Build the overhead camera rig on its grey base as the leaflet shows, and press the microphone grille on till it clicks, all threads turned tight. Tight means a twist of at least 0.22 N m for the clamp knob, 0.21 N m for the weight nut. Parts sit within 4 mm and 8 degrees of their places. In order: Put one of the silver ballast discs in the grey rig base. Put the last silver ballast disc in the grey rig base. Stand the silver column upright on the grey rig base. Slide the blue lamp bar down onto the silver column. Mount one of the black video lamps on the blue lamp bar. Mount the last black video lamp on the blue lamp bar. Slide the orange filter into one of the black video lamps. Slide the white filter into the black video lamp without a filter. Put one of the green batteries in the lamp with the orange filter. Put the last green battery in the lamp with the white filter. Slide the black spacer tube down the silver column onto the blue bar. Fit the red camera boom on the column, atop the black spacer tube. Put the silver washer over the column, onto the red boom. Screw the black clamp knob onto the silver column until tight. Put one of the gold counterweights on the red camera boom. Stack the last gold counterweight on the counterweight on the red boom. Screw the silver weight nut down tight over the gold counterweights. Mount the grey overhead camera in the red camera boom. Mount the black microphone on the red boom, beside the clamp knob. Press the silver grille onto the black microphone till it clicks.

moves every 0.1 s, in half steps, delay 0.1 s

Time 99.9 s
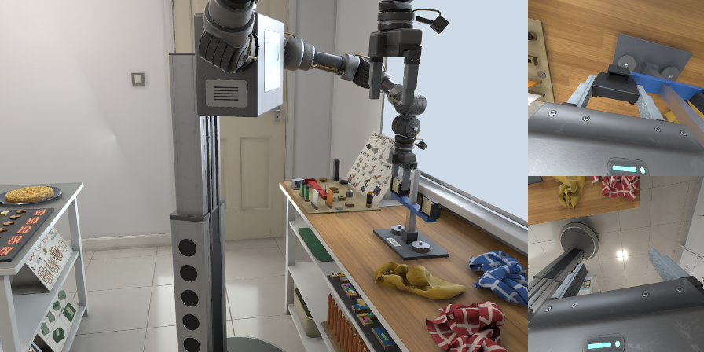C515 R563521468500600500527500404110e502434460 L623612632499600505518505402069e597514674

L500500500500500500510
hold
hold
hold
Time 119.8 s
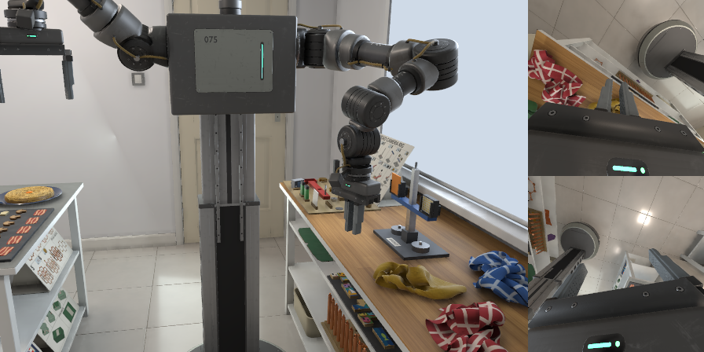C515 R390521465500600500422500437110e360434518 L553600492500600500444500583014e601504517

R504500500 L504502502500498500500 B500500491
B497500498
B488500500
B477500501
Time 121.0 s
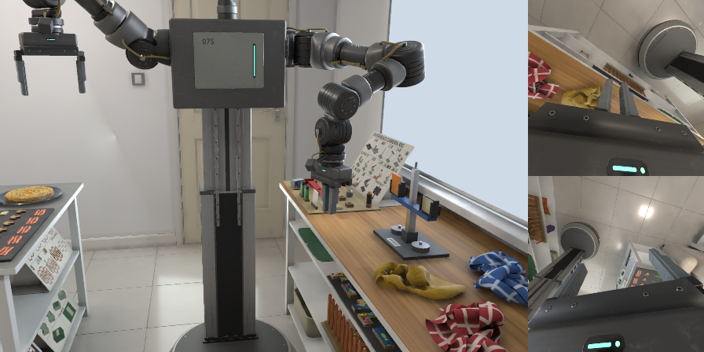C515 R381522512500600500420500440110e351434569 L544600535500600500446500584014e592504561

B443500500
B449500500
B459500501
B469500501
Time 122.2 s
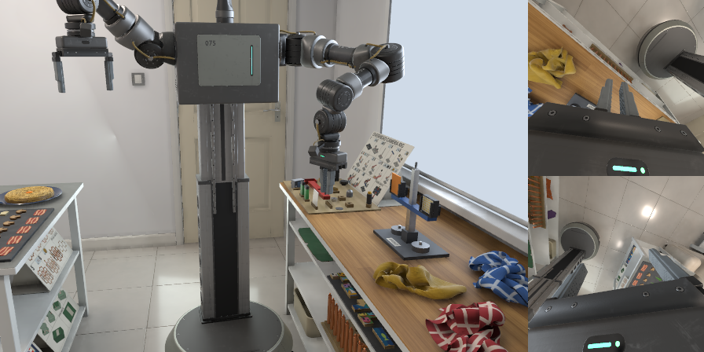C515 R392522531500600500428500431110e357434581 L551600574500600500436500577014e598504604

B500500548
B500500532
B500500513
R493502501 L494498498
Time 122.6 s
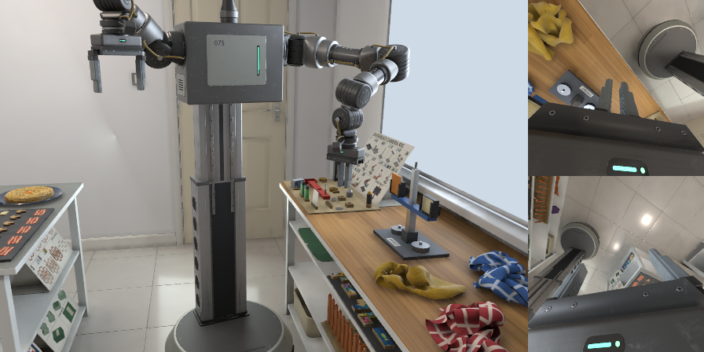C515 R415521523500600500439500421110e372434567 L565601589499600500426500567014e606504625

hold
hold
hold
hold
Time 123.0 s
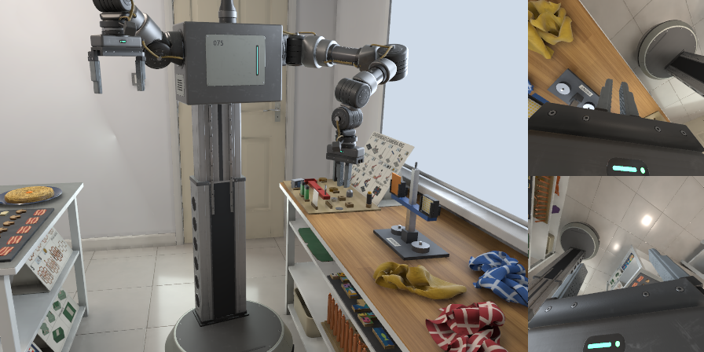C515 R413522523500600500439500421110e371434567 L564600589500600500426500567014e606504624

hold
hold
hold
L506504528500496500500
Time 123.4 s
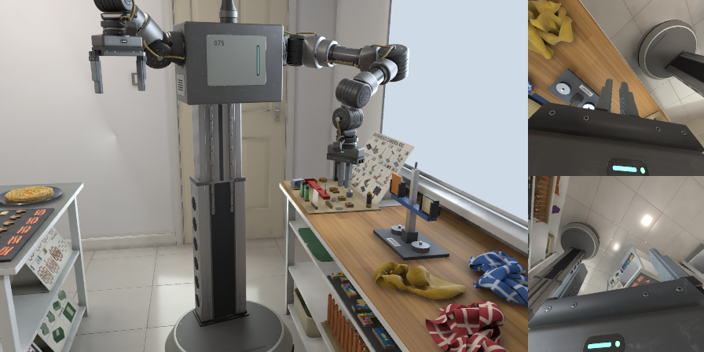C515 R414522523500600500439500421110e371434567 L565600588500600500426500567014e606504624

L513510557500490500500
L522518587500482500500
L526520604500478500500
L526524615500476500500
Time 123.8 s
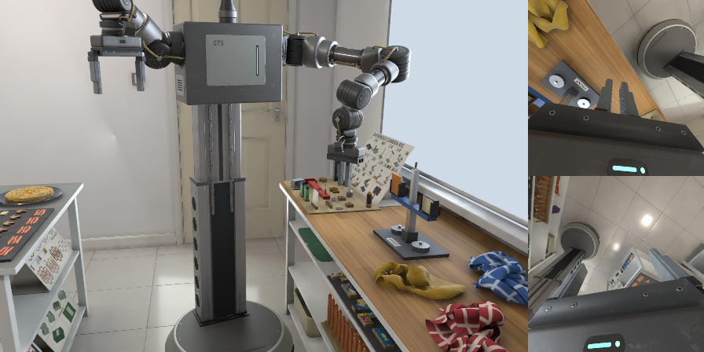C515 R413522523500600500439500421110e371434567 L568603601500600500420500560014e613507635

L522524613500474500503
L518524614500472500500
L513524616500470500504e529516592
L508526616500468500500e523516592
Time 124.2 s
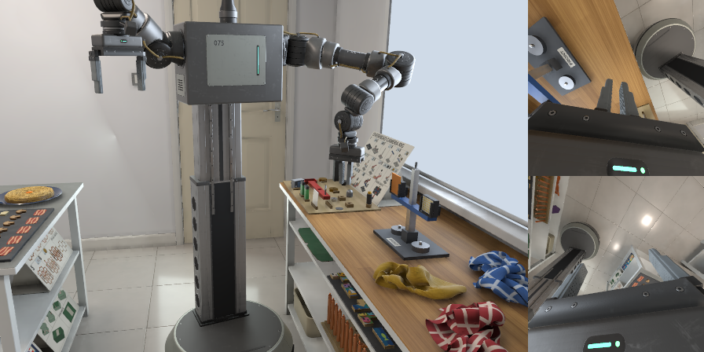C515 R414522523500600500439500421110e371434567 L572608624500600499410500545018e620511654

L504528616500468500500e517518594
L498528614500468500500
L493528616502468501504
L488528616500468500500
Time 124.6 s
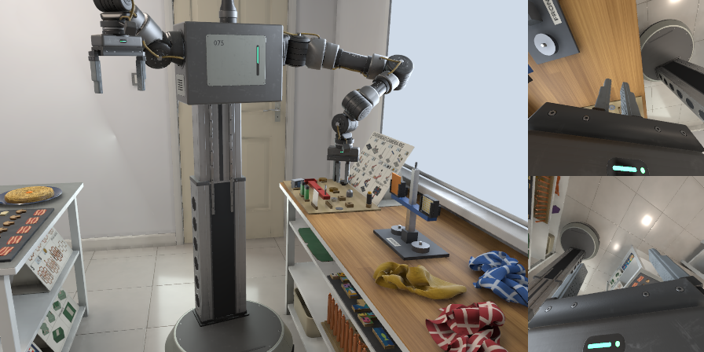C515 R414521523500600500439500421110e371434567 L572613647500600499403500523022e623515673

L484528612500470500500
L476530611499470502500
L469530611499472502500
L464532607500474500500
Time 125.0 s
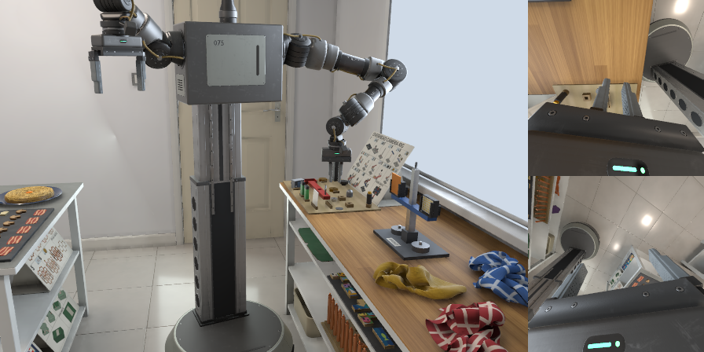C515 R414522523500600500439500421110e371434567 L568619670500600500400500502022e621518695

L460534607500474500503
L456536596498478499500e480522563
L456536590498482499500e475540546
L463534567498488499500
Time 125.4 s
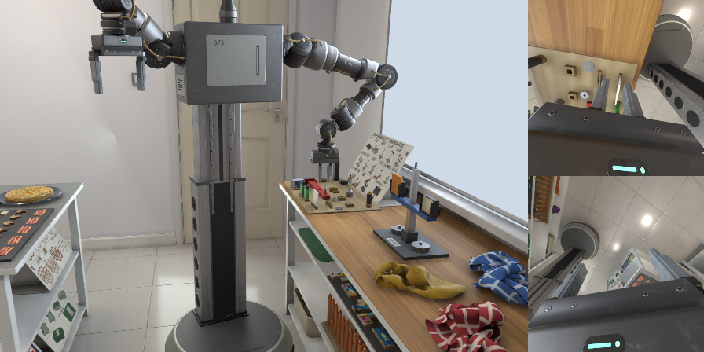C515 R414521523500600500439500421110e371434567 L560626691500600500401500485025e617523707

L470530546
L482522523
L490516509
L496510500
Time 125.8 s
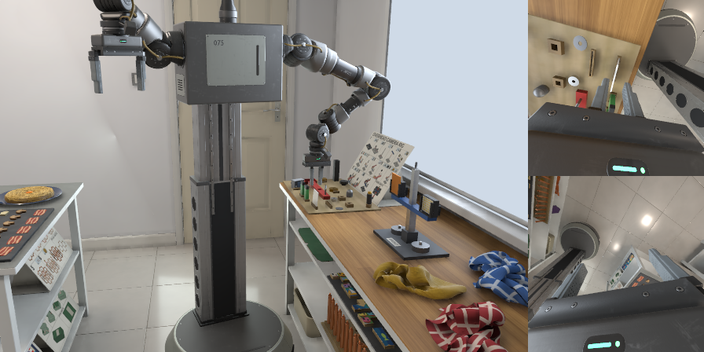C515 R413521523500600500439500421110e371434567 L555631700501600500402501481025e613529710

hold
L500500500
hold
hold
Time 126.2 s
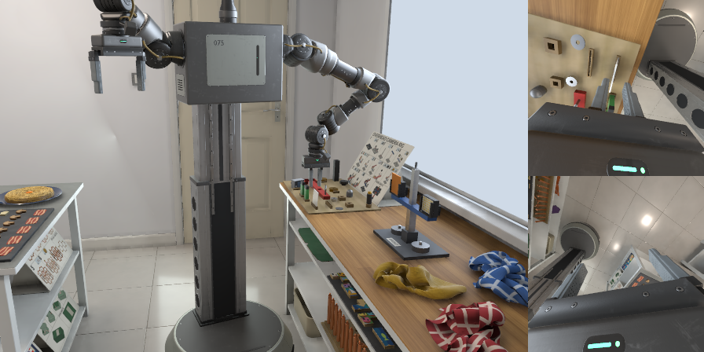C515 R414522523500600500439500421110e371434567 L555632700500600500402500481025e613530710

hold
L500522500500502500500
L502544501501504503500e494520493
L503552499
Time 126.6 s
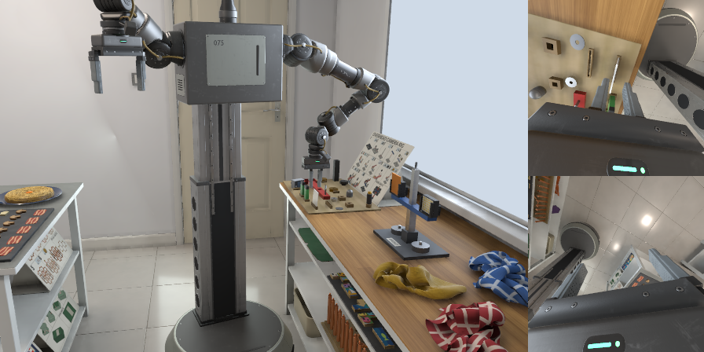C515 R413522523500600500439500421110e371434567 L555635700500600500402500482025e613531709

L502542501
L500524500500500500500
hold
hold
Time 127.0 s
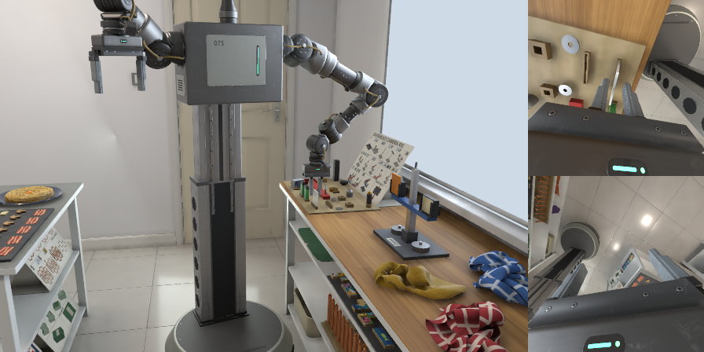C515 R414521523500600500439500421110e371434567 L555642700499600500401499483025e612535708

L500500500500500500493
L500500500
hold
hold
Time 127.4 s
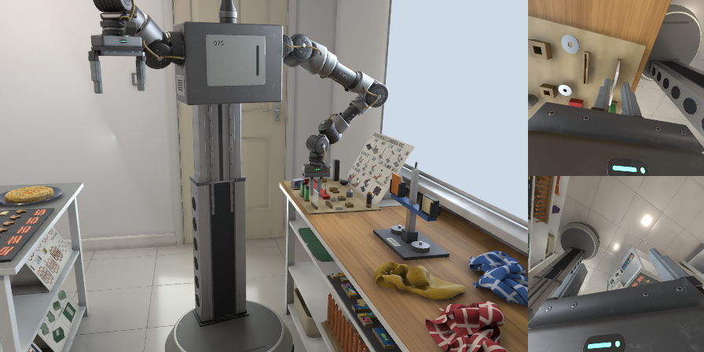C515 R414522523500600500439500421110e371434567 L555642700499600500401499483018e612535708

L500500500500500500482
hold
hold
hold
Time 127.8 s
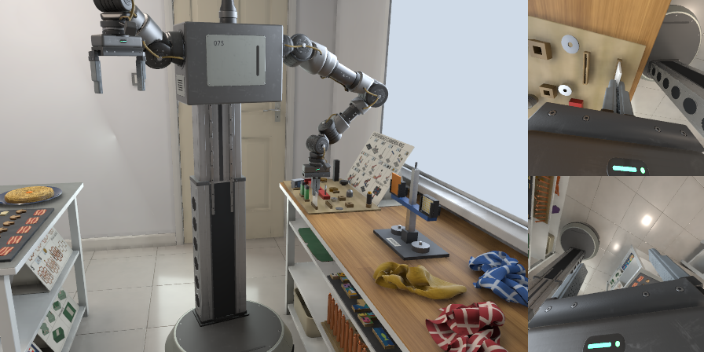C515 R413522523500600500439500421110e371434567 L555642700499600500401499483002e612535708

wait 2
L500482500
L500464494
L504456476
L507456451
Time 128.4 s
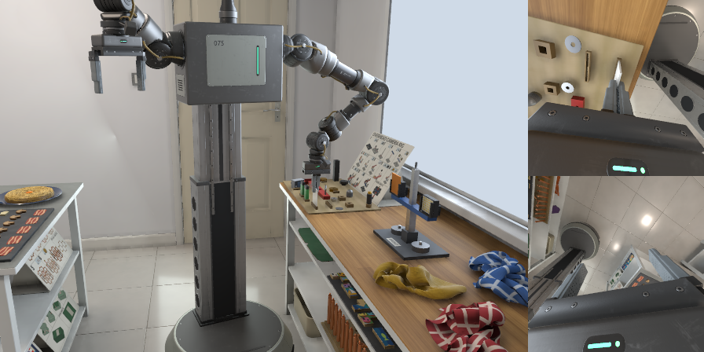C515 R414521523500600500439500421110e371434567 L555638699500600500401500483002e612533709

L512454425
L519450406
L528450395
L537452396
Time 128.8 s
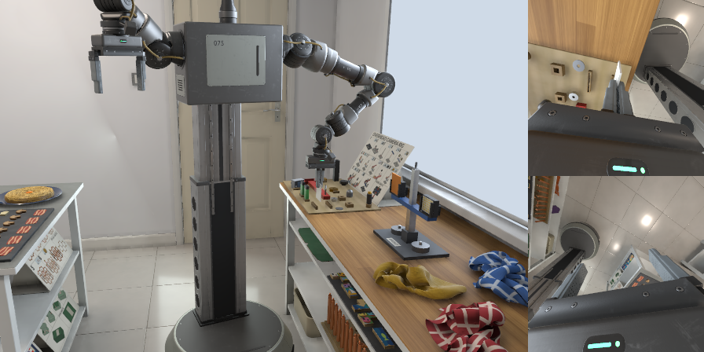C515 R414522523500600500439500421110e371434567 L559627680499600499401499483002e618525699

L543456397e523478393
L548458401e519470397
L553458399
L555458399
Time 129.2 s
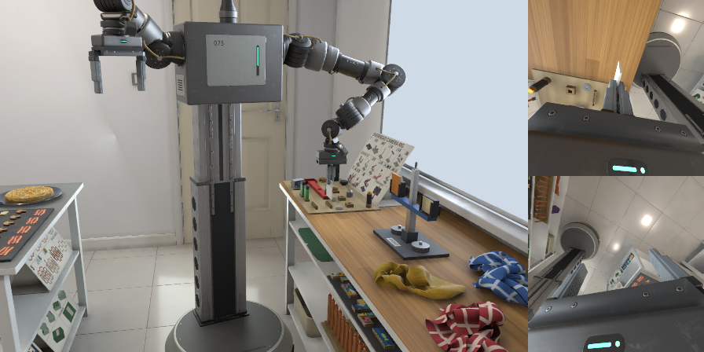C515 R414522523500600500439500421110e371434567 L567619662499600499401499483002e621521685

L556460402
L559460401
L560462402
L562462402e503464462
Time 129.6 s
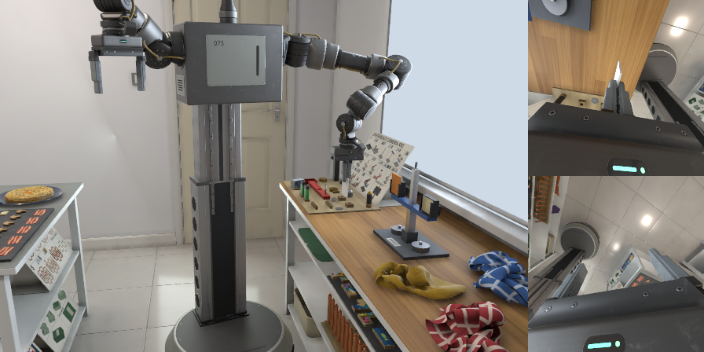C515 R414522523500600500439500421110e371434567 L580610640499600500401499483002e623512673

L565464406e502464464
L569464407501498498500e502466464
L570464410e499468461
L574464411
